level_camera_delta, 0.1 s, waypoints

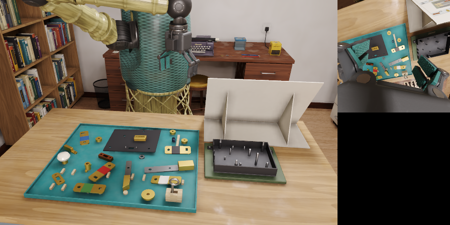R 32 343 943, 0 100 0, 79 0 -61, 112. Base. Camera 641, 0 48 88, 100 0 0

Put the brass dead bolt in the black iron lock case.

R469556428499529501500 B501500500
